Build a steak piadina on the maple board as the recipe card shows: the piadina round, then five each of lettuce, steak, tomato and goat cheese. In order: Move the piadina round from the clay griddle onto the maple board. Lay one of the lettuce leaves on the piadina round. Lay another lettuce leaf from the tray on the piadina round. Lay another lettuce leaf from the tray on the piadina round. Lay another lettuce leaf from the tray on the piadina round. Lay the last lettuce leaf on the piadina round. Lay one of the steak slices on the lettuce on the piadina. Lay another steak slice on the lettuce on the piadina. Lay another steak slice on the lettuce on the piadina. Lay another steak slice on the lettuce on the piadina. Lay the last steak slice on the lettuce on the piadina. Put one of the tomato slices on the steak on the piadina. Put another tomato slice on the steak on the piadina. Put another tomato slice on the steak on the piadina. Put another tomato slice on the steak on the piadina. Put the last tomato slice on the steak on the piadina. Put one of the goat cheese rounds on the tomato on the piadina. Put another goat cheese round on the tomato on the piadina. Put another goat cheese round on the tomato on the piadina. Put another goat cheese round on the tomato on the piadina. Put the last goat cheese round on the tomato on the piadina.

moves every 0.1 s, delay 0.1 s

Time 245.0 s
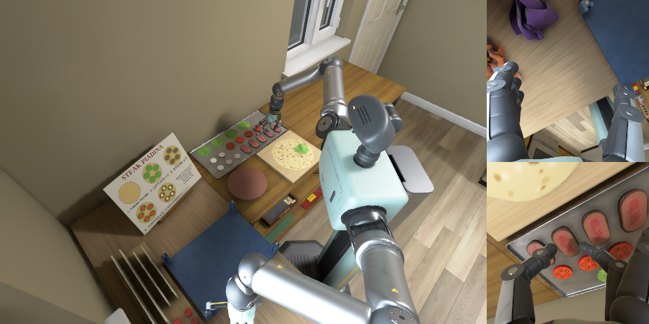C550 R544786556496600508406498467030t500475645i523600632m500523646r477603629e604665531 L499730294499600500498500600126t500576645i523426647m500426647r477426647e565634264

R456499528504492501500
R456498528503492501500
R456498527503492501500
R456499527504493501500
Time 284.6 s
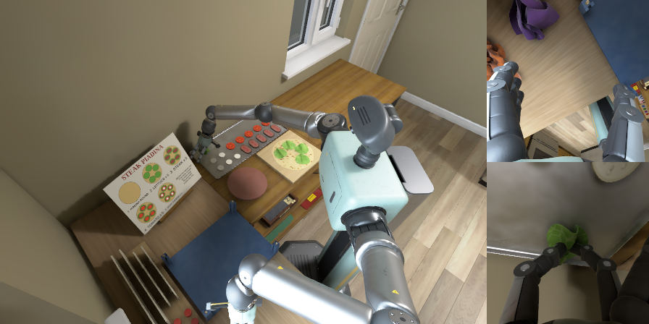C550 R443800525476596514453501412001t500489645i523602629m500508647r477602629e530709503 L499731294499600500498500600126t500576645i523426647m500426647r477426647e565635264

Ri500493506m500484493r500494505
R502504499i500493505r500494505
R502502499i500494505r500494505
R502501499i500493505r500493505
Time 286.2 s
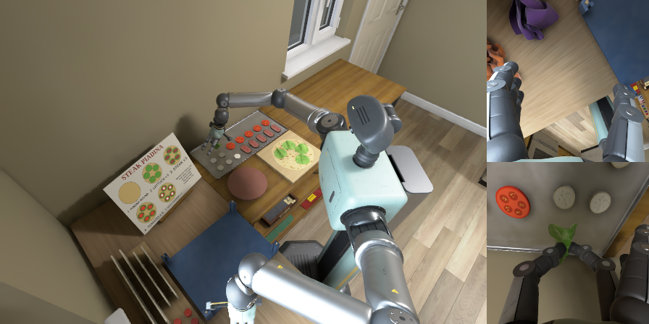C550 R466781521480597512441498419000t500489645i523592638m500507647r477584642e549702521 L499730294499600500498500600126t500576645i523426647m500426647r477426647e565635264

R553501489496510498500t500511496i500497502m500485493r500496502
R553500489496510498500i500494503r500497501
R553500490496509497500r500498501
R552500490496509497500
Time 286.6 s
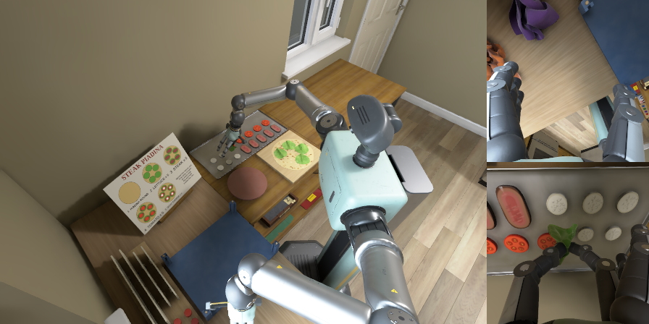C550 R488781516484598510430496429000t500489646i523586641m500507647r477579644e566696529 L499730294499600500498500600126t500576645i523426647m500426647r477426647e565634264

R552500490496510497500i500495503
R551500490497510498500i500494503
R552500489497510498500
R551500489497509497500t500508497i500498501m500489495
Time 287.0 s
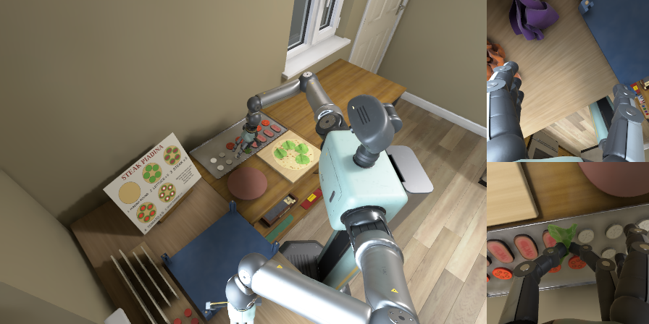C550 R511781512489599507420495440000t500489646i523580644m500507647r477578645e582688533 L499730294499600500498500600126t500576645i523426647m500426647r477426647e565634264

R551500490497509497500t500509496i500499500m500487494
R552500490497510498500t500508497m500489495
R551500490497510498500t500509496m500487494
R552500490497509497500t500506497i500502499m500491496r500502499
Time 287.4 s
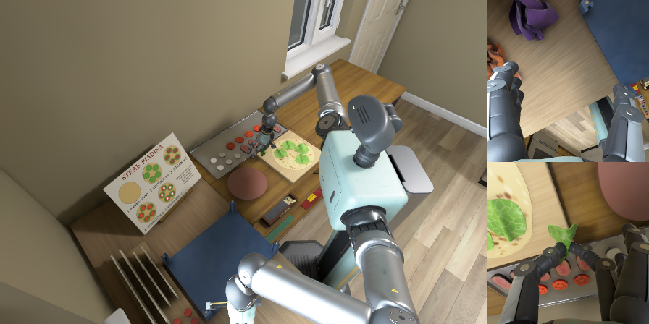C550 R534781507493600505412496453000t500489646i523578645m500507647r477578645e596677533 L499730294499600500498500600126t500576645i523426647m500426647r477426647e565634264

R552499490498509497500t500506498i500504498m500492497r500504498
R551500490498510497500i500506497r500507497e527478491
R550505490498510497500i500507497r500507497e526481491
R547512491498509498500i500506497r500505497e521486492
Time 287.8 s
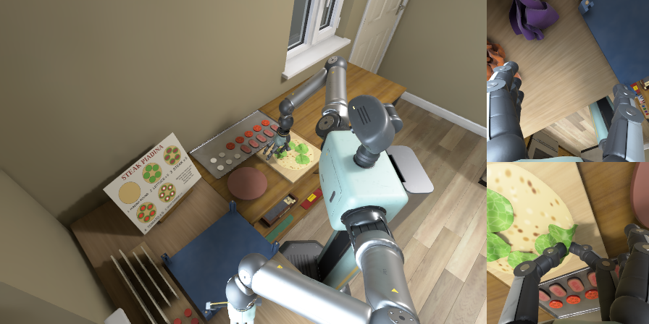C550 R557782503498600502406499467000t500489646i523582643m500507647r477583643e608666530 L499731294499600500498500600126t500576645i523426647m500426647r477426647e565634264

R537519493498506498500r500503498
R522526496499504499500
R510526498i500501499
R504520499t500506497m500491496
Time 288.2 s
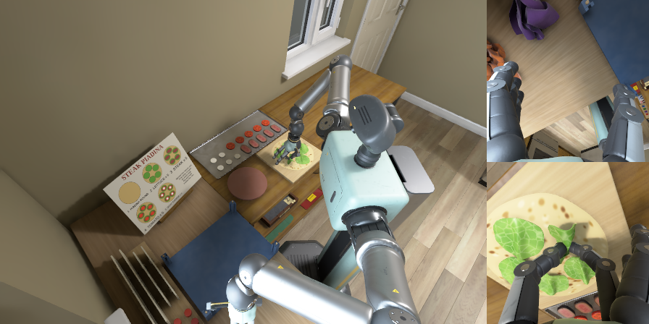C550 R570791500500600501403501476000t500489646i523587640m500507648r477587640e612663528 L499730294499600500498500600126t500576645i523426647m500426647r477426647e564634264

R502512500
R502504500
hold
Rt500507498i500499501m500489496r500499501
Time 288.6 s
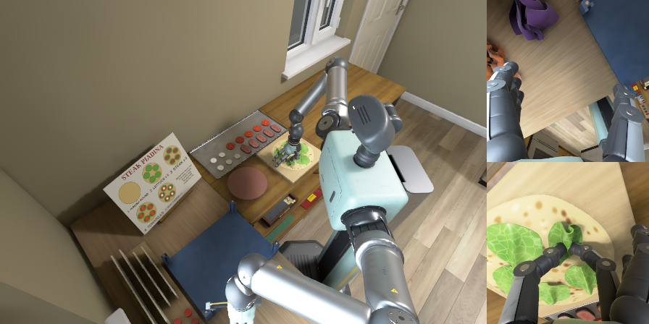C550 R570795500500600501403500476000t500490645i523587640m500507647r477587640e610666530 L499731294499600500498500600126t500576645i523426647m500426647r477426647e564634264

Rt500508497i500496502m500488495r500497502
Ri500494503m500487494r500495503
Rt500509496i500493503m500485494
R501500500t500510496i500495503m500485493r500496502
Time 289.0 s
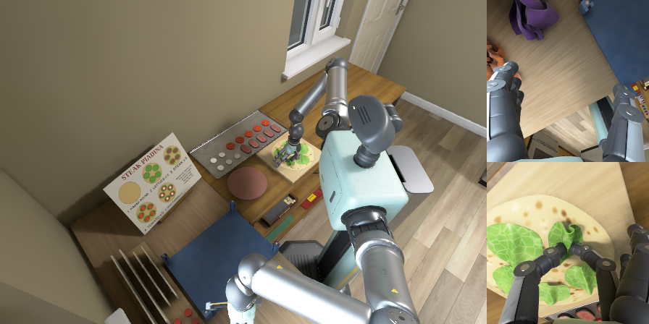C550 R570795500500600501403500476000t500490645i523583642m500507647r477584642e610666530 L499731294499600500498500600126t500576645i523426647m500426647r477426647e564634264

Ri500496502
R501500500r500497501
Ri500498501r500497501
Rr500497501
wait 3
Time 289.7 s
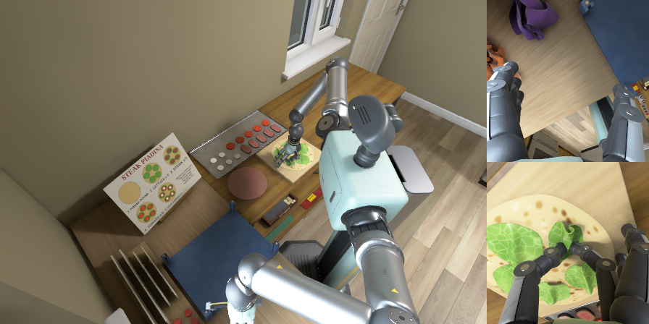C550 R570795500500600501403500476000t500490645i523578645m500507647r477578645e610666530 L499731294499600500498500600126t500576645i523426647m500426647r477426647e565634264

Rt500509496m500486494
Rt500507497m500488495e504505500
Rt500506498i500502499m500490497r500502499e509509500
Rt500505498i500506497m500492497r500506497e511511500
Rt500504498i500509496m500493497r500508496e512514499
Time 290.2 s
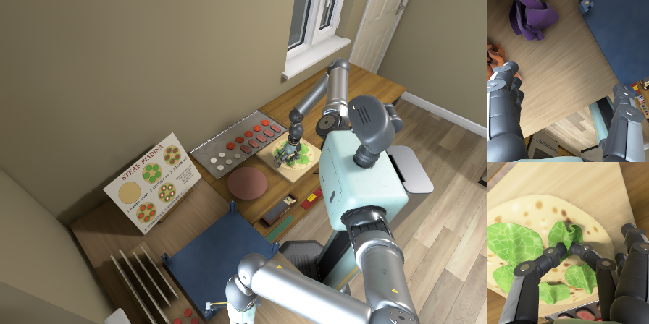C550 R570795500500600501403500476000t500490645i523579645m500507647r477579644e612668529 L499730294499600500498500600126t500576645i523426647m500426647r477426647e565634264

R501500500i500510495m500494498r500510495e511512499
Rt500504499i500509495r500509495e511512499
R501500500500500499500i500507495m500495498r500508495e512513499
R501500500t500503499i500506496r500506496e513515498
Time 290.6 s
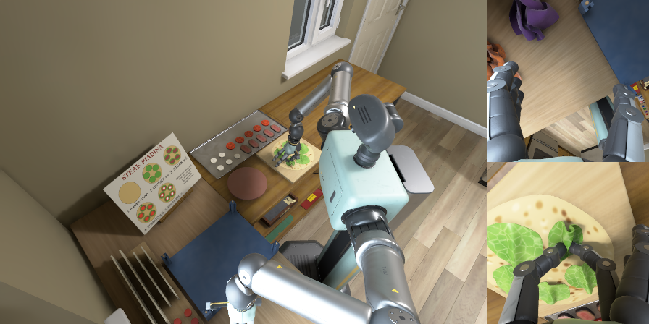C550 R570795500500600501403500475000t500489645i523590639m500507647r477590639e617673529 L499730294499600500498500600126t500576645i523426647m500426647r477426647e564634264

Ri500505496r500505496e514516497
Ri500504497r500504497e512515497
Ri500503498e511516497
Ri500502498r500502498e511516496
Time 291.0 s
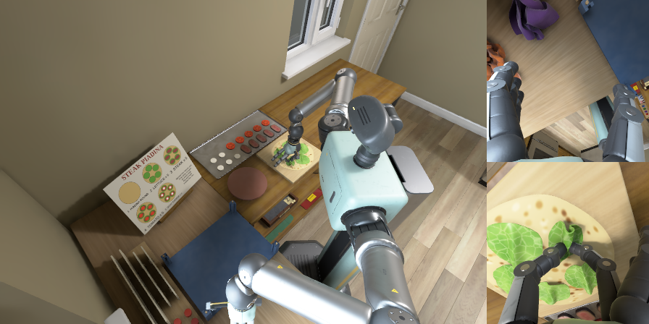C550 R570795500501600501403501475000t500490645i523596635m500508647r477596635e623679528 L499731294499600500498500600126t500576645i523426647m500426647r477426647e565635264

Rt500502499i500501499m500496499r500502499e508513498
R502502500500498500500t500497499i500503498m500502499r500503498
R502502499500497500500t500490500i500505496m500511500r500504497e497498502
R501501499500496500500t500487500i500504496m500514500r500503497e495497503
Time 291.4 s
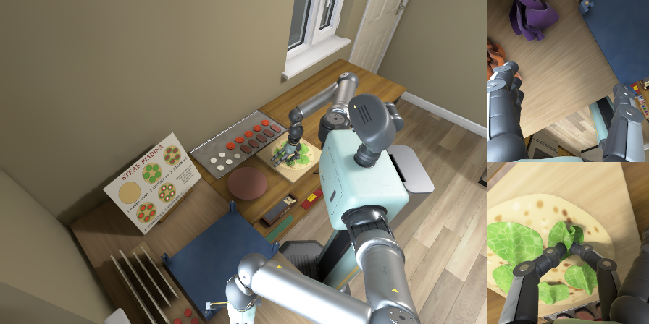C550 R570795500501600501404501474002t500489645i523599632m500509647r477600632e627684526 L499730294499600500498500600126t500576645i523426647m500426647r477426647e564634264

R501501499500496500500t500486500m500515500r500503497
R501500500500496500500t500487500m500513500r500503497
R501500500499496500500t500489500m500511500r500504496
R501500500499497500500i500501500m500508500
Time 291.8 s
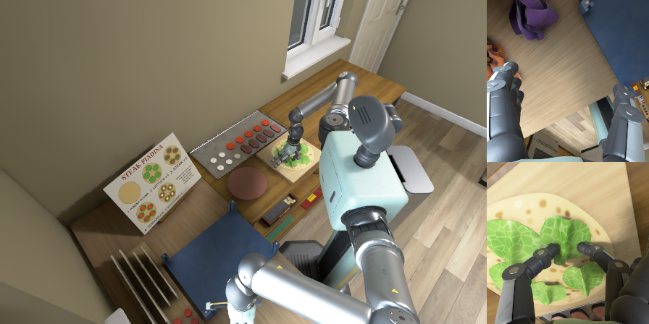C550 R570796500501600501405501468029t500476644i523602629m500522646r477600632e626683527 L499731294499600500498500600126t500576645i523426647m500426647r477426647e565634264

R501499500500497500500t500499500m500502500r500503498
R501498500501496501500t500503500i500498502m500498500r500502498
R500496500500496501500r500501499
R501494499500497500500m500497500r500499501
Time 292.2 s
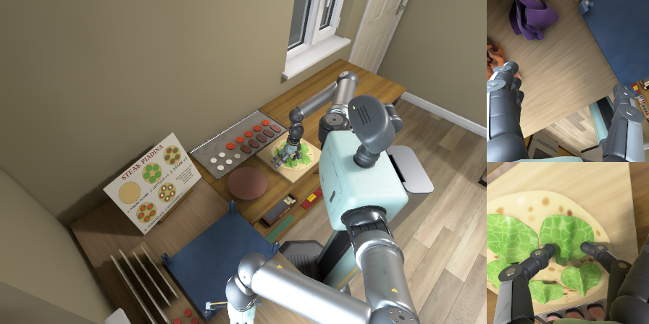C550 R571795500501600501407501463033t500474644i523602630m500525646r477601631e626683527 L499731294499600500498500600126t500576645i523426647m500426647r477426647e564634264

R501491499i500498501m500498501r500498502
R501487500500502500500t500499501i500502498m500502501r500501499
R501483500500506500500m500501501r500502498
R501479500500508500500t500501500i500501499m500499500r500501499e508498496
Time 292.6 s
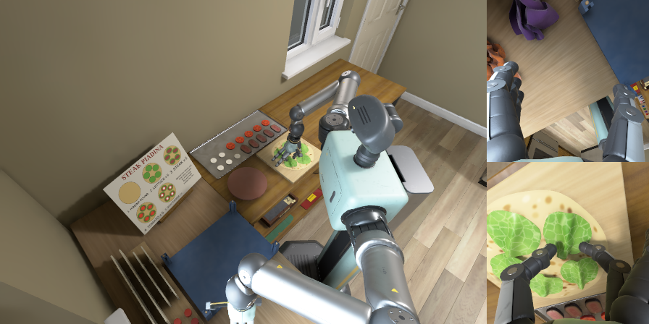C550 R570791500501600500407501463031t500475645i523601630m500524646r477600631e628682526 L499731294499600500498500600126t500576645i523426647m500426647r477426647e564634264

R501478500500507500500t500501500i500501499m500499500r500502498e508500496
R501483500500506500500i500501500m500498500e508503496
R501488500500504500500t500501500i500499501r500502498e510515496
R501490501500503500500i500501500r500504496e514534492
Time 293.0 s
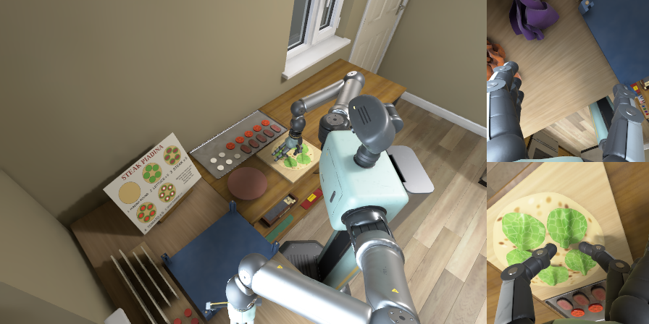C550 R571783500501600500404501473030t500475645i523603629m500523646r477600632e632681524 L499731294499600500498500600126t500576645i523426647m500426647r477426647e564634264

R500493500500503500500r500504496e511536493
Re502518498
Rm500501500
hold
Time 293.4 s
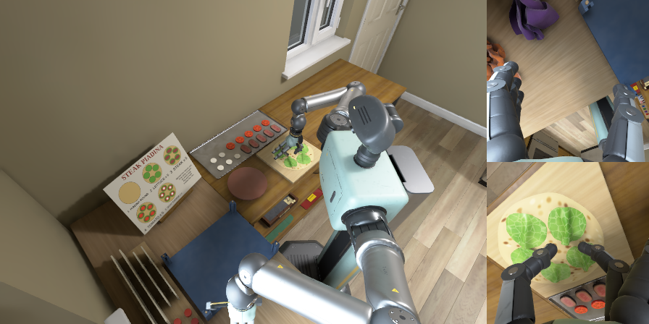C550 R570780500501600500403501476029t500476645i523603629m500522646r477600632e637693521 L499731294499600500498500600126t500576645i523426647m500426647r477426647e565634264

hold
Rt500497501m500503501
Rt500484505m500516504
Rt500465505m500530505
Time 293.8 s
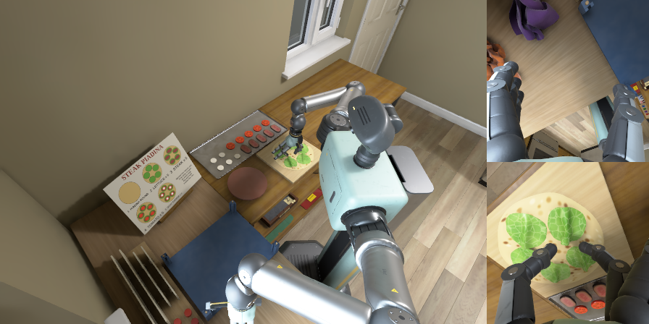C550 R570780500501600500403501476032t500474645i523603629m500524647r477600632e636693521 L499731294499600500498500600126t500576645i523426647m500426647r477426647e565635264

Rt500459501m500533502
Rt500464497m500530498
Rt500478495
Rt500488496m500515496
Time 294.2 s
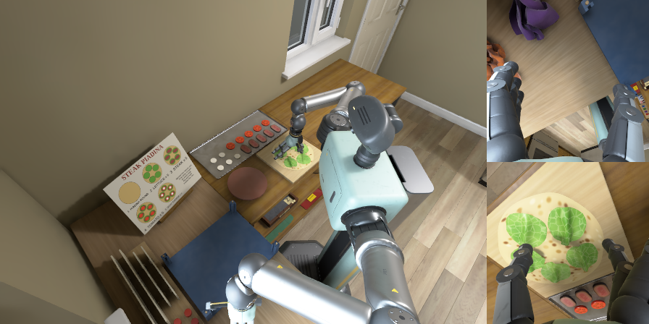C550 R570780500501600500403501476110t500434649i523603629m500562650r477600632e636693521 L499731294499600500498500600126t500576645i523426647m500426647r477426647e565635264

Rt500493497m500510497
Rt500496498m500505498r500503497
R500499500500498500500t500501499m500498499
R498499501500495500500t500505499m500493499
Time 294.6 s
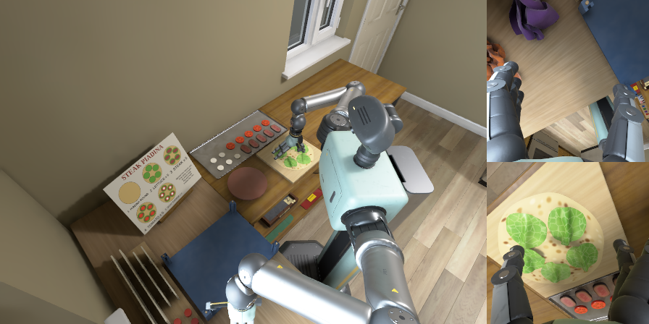C550 R570780500501600500403501475126t500426645i523603629m500572647r477600632e636693521 L499731294499600500498500600126t500576645i523426647m500426647r477426647e565635264

R496500502500492500500t500509499m500491499e492491505
R494501503500488500500t500510500m500490500e488485507
R491501503500485500500t500510500m500490500e486483509
R490501504500483501500t500508500m500490500e483480509
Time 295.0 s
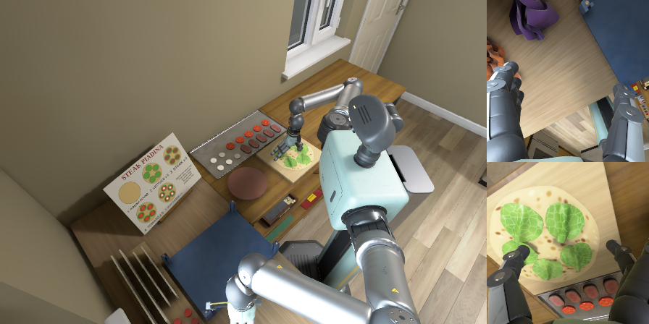C550 R568781501501600500408501461107t500436645i523603629m500561647r477599632e633689523 L499730294499600500498500600126t500576645i523426647m500426647r477426647e564634264

R490501505500482501500t500507500m500489500e484479507
R490500504500481500500t500506500m500489500e481481508
R489500504500481500500t500507499m500489496e481484507
R489501505500482501500t500507500m500488492e484489505
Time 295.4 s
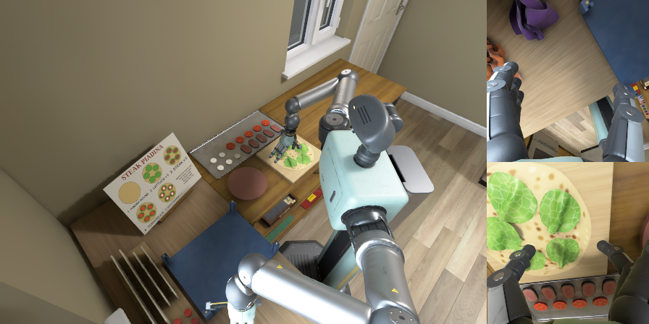C550 R563781503501600500422501437086t500444645i523603629m500548647r477599632e625681527 L499730294499600500498500600126t500576645i523426647m500426647r477426647e564634264

R490501505500481500500t500508500m500489488e489499504
R489500504500481500500t500509498m500495493e488502504
R490502504500482500500t500509495m500496494
R489500505500482501500t500509491m500498495
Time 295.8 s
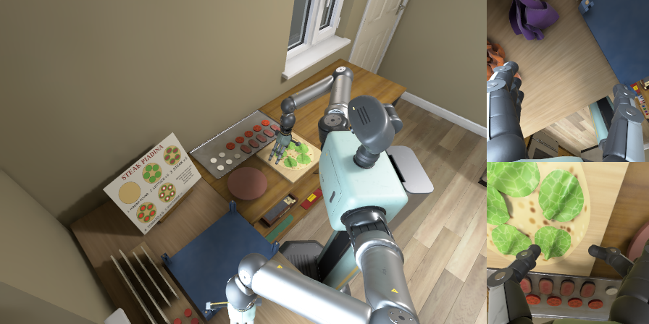C550 R558782505501600500444500417064t500453645i523603629m500535636r477599632e619679529 L499731294499600500498500600126t500576645i523426647m500426647r477426647e565635264

R490500505500482500500t500509488m500498496
R490501504500481500500t500505493
R489501504500481500500t500503495
R489501505500481500500t500502497
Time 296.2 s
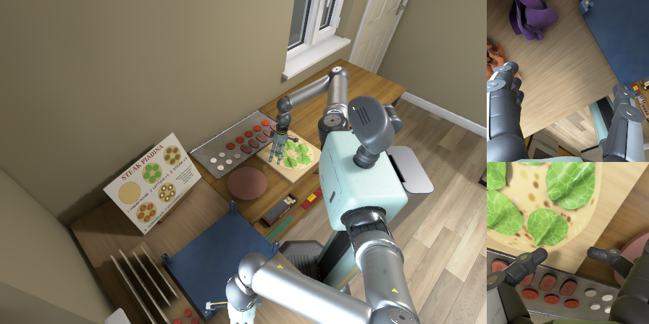C550 R553783507500600500466500406052t500463634i523603629m500533631r477599632e615679530 L499730294499600500498500600126t500576645i523426647m500426647r477426647e565635264

R489501505500482500500t500502498m500499500
R490501504500482500500t500501503i500498502m500495499r500502498
R490501504500482500500t500499501i500499500m500500501r500503497
R490500505500481500500t500501500m500499500
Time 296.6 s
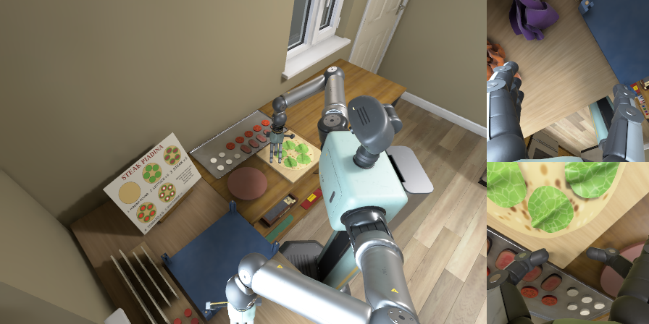C550 R547784510500600500498500400047t500465632i523603629m500530631r477599633e610680531 L499731294499600500498500600126t500576645i523426647m500426647r477426647e565635264

R489500505500481501500t500501497m500502500r500503498
R489501504500481501500
R490501504500482500500i500502498r500504496
R490501504500482500500m500501500
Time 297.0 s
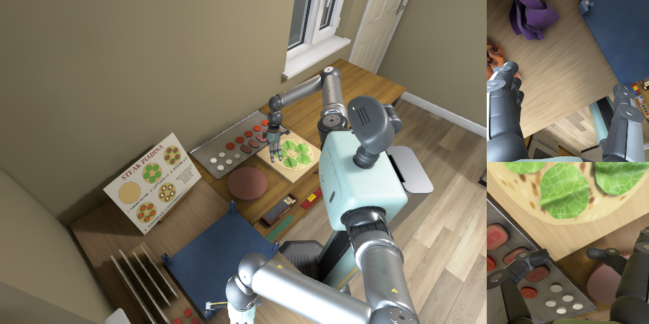C550 R542784512500600499526499404048t500466630i523598633m500532631r477600631e606681532 L499730294499600500498500600126t500576645i523426647m500426647r477426647e565635264

R490501505500482500500i500502498
R489500505500482500500i500505495
R489500504500481500500
R490501504500481500500
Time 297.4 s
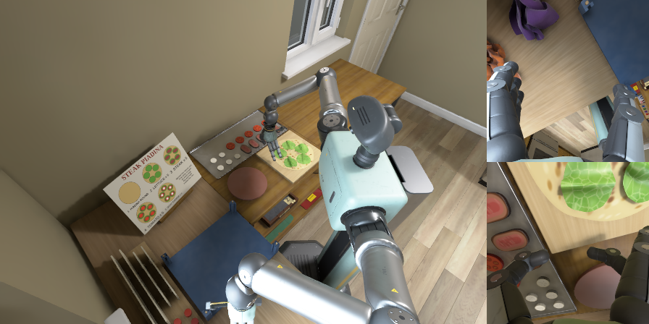C550 R537785515500600499552499415048t500466630i523597634m500532631r477602629e601682533 L499730294499600500498500600126t500576645i523426647m500426647r477426647e565635264

R489501504500482500500
R489500505501482500500
R490500504501482500500
R490501504500481500500
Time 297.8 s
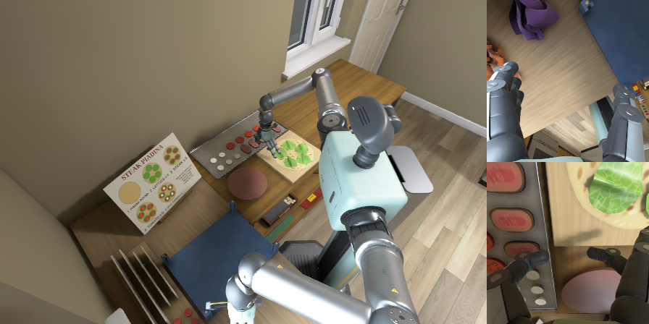C550 R532785517501600499574499433048t500466630i523598633m500532631r477603629e597683533 L499730294499600500498500600126t500576645i523426647m500426647r477426647e565635264

R490501504500481500500
R490500504500482500500
R489500505500482500500
R489501505500481500500
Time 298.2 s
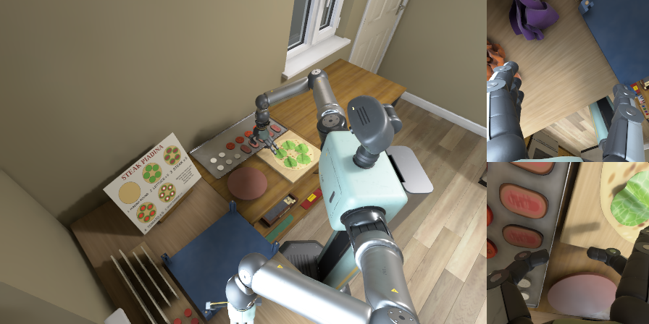C550 R527786519501600499590498457048t500466630i523598633m500532631r477603629e592684534 L499730294499600500498500600126t500576645i523426647m500426647r477426647e565635264

R489501504500481500500
R489501504500482500500
R490500504500482500500
R490500504500481500500
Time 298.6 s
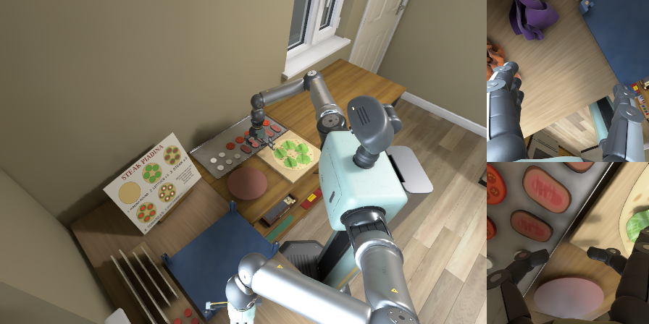C550 R522787521502600499599498485048t500466630i523598633m500532631r477603629e587686533 L499730294499600500498500600126t500576645i523426647m500426647r477426647e565635264

R490501504501482500500
R489501504501482500500
R489500504500481500500
R490500504500481500500e490501499
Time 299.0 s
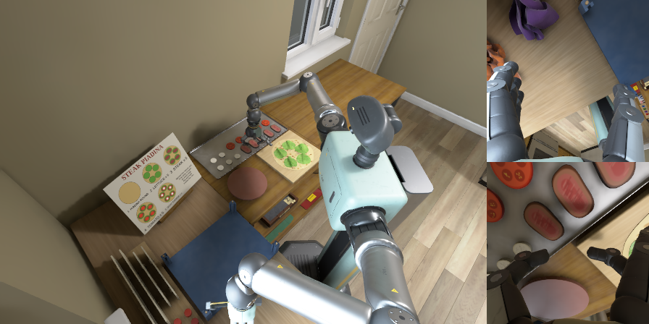C550 R517788523502600500600498510048t500466630i523598633m500532631r477603629e583688533 L499730294499600500498500600126t500576645i523426647m500426647r477426647e565635264

R490501504500482500500e489501499
R490501504500482500500e488502499
R493500503500487500500e492501499
R497499501501494501500
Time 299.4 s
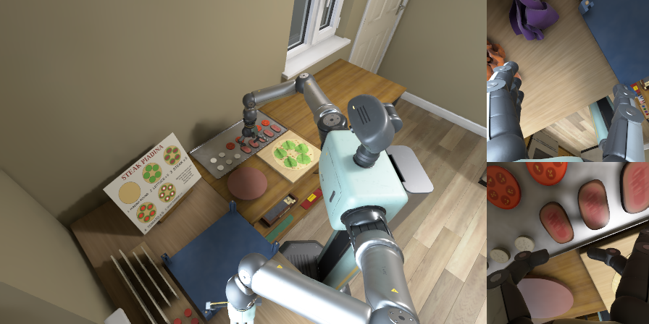C550 R512788525502600500592498540048t500466630i523598633m500532631r477603629e578689532 L499731294499600500498500600126t500576645i523426647m500426647r477426647e565634264

hold
hold
R500499500500499500500
R496500502500492500500
